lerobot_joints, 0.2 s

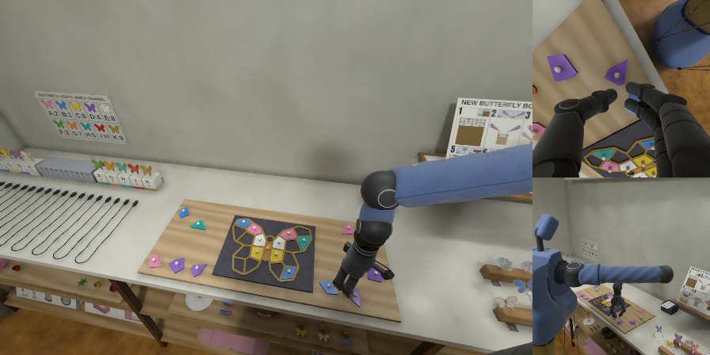R joints 98 72 -122 140 -71 -18 41, 423 -385 73, 1 0 -100, -41 91 0, 12, tips 0 -18 176, 15 16 177, -15 17 178. Torso joints 778. Head -17 38. Camera 136 -34 785, 75 -23 -62, -29 -96 0
{"j1.pos": 97.7, "j2.pos": 71.8, "j3.pos": -122.4, "j4.pos": 140.3, "j5.pos": -71.5, "j6.pos": -18.3, "j7.pos": 41.0, "grip.pos": 8, "thumb_x.pos": 0.0, "thumb_y.pos": -18.0, "thumb_z.pos": 176.5, "index_x.pos": 15.2, "index_y.pos": 16.2, "index_z.pos": 177.5, "middle_x.pos": -15.2, "middle_y.pos": 16.8, "middle_z.pos": 177.6, "t1.pos": 777.5, "pan.pos": -17.1, "tilt.pos": 38.3}

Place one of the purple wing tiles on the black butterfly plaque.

{"j1.pos": 97.6, "j2.pos": 74.4, "j3.pos": -122.5, "j4.pos": 140.8, "j5.pos": -72.3, "j6.pos": -18.6, "j7.pos": 35.1, "grip.pos": 8, "thumb_x.pos": 0.0, "thumb_y.pos": -18.5, "thumb_z.pos": 176.0, "index_x.pos": 15.2, "index_y.pos": 16.3, "index_z.pos": 177.9, "middle_x.pos": -15.2, "middle_y.pos": 16.0, "middle_z.pos": 177.6, "t1.pos": 777.5, "pan.pos": -17.0, "tilt.pos": 38.3}
